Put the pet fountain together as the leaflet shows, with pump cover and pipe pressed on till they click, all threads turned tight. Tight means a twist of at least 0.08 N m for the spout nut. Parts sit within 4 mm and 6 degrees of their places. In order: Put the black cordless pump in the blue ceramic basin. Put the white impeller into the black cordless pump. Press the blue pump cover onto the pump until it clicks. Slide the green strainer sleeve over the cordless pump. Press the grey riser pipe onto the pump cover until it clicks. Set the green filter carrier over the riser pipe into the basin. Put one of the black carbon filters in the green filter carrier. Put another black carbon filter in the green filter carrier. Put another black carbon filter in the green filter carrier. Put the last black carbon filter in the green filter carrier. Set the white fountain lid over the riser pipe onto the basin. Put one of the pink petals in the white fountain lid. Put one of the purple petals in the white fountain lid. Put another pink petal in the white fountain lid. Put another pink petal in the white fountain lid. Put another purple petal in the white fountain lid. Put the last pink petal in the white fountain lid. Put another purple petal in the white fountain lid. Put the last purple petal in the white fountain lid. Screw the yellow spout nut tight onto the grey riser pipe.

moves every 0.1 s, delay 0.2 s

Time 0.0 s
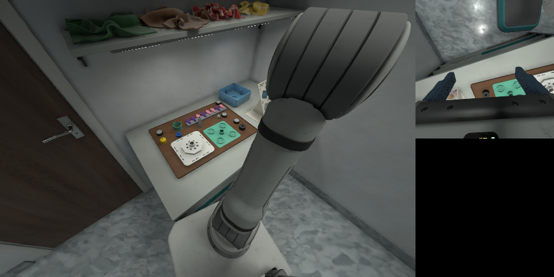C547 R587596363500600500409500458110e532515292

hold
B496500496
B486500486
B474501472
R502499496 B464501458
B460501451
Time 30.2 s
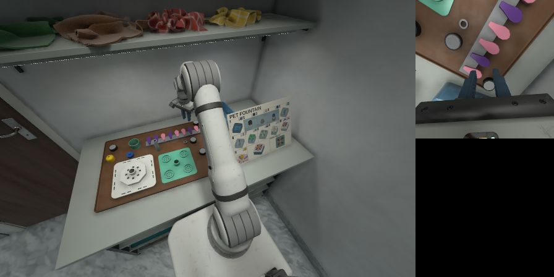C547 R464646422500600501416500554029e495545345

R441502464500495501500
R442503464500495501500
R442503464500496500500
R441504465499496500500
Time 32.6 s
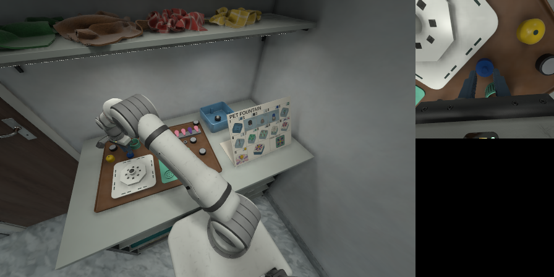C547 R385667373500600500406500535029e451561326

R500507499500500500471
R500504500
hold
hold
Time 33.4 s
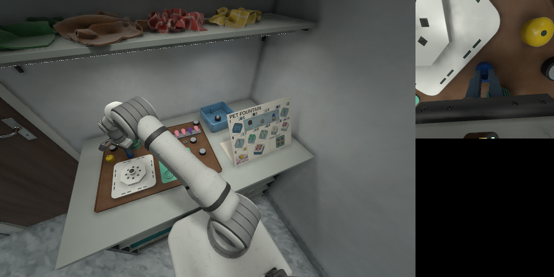C547 R385670373500600500406500535012e450563327

R502474501
R508463504500499500500
R517459510
R532463520500499500500
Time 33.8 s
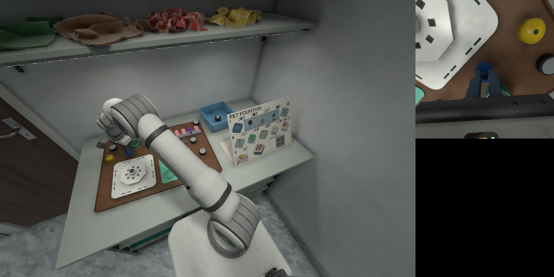C547 R387661374500600500406500535012e453558326

R546471528500498500500
R555480533
R557486535500498499500
R558490535500498499500
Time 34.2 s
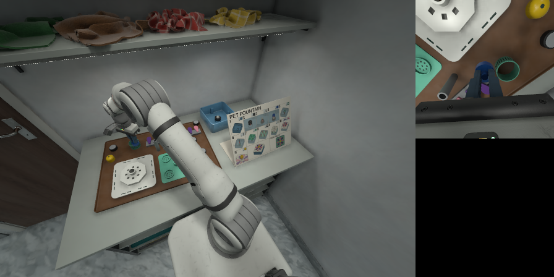C547 R400650383499600500406499533012e461550327

R559492536500498499500
R560494536500498500500
R559495536500497500500
R559496536
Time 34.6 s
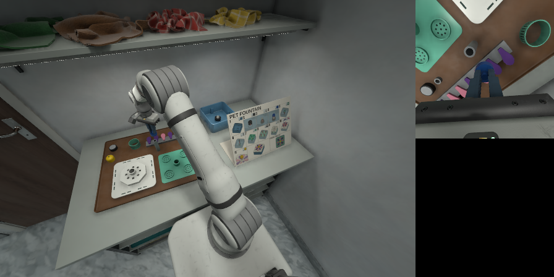C547 R424646397500600500405500530012e474544332

R559496536500498499500
R559497536500498499500
R559498536501498499500
R559498536501498500500
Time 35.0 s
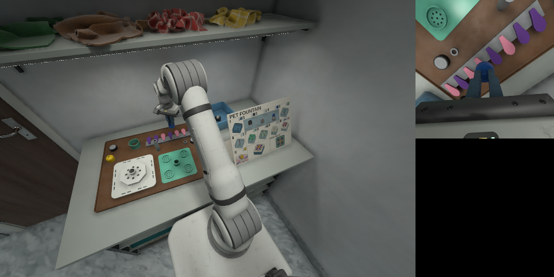C547 R451644414500600499404500527012e489543340

R559499536500498500500
R559500536500498500500
R558500536500498499500
R558501535501497499500
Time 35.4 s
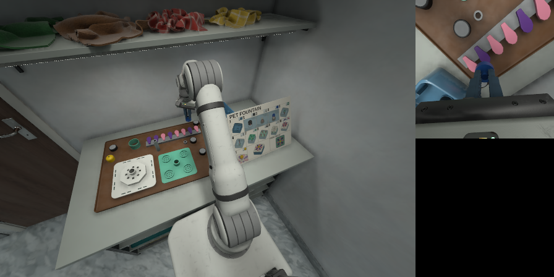C547 R472644427499600500403499524012e497545346

R559502535
R559504536500498500500
R558506535500498500500
R552511532500498499500
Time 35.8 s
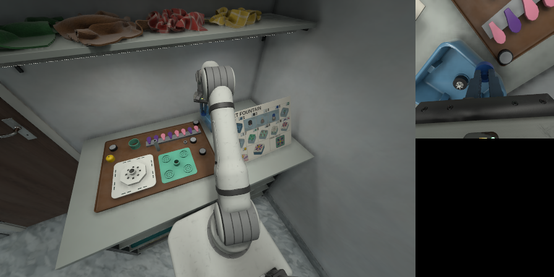C547 R496644442500600500402500521012e508551354

R544516526501498499500
R528521517
R514522509
R504516503500500500500
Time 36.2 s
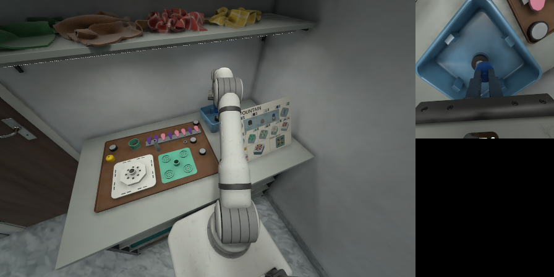C547 R517651454500600500402500518012e519566365

R501509501
R500503500
hold
hold
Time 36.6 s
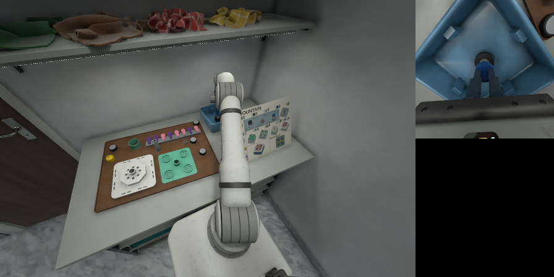C547 R518655455500600500402500518012e520569366

hold
R499506496
R498512493
R499514494
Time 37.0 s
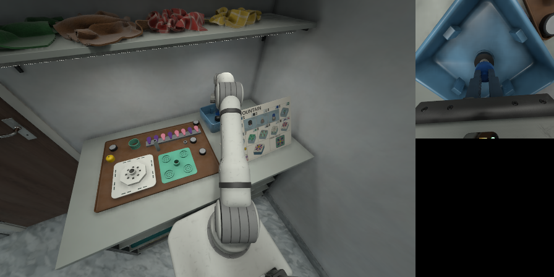C547 R518655455500600500402500518012e520569366

R500513497
R500513499
R500515499
R499520498
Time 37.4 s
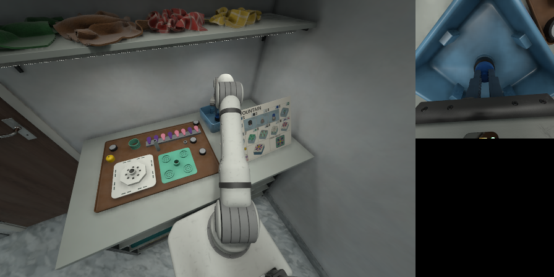C547 R518660454500600501402500518012e519569366

R499525498
R499529498
R499533498
R499534498
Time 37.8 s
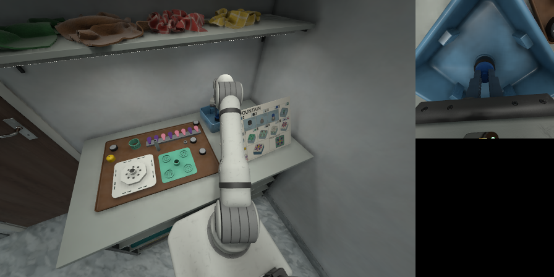C547 R518661455501600504402500518012e519569368

R499532498
R499524498
R499516498
R498509497
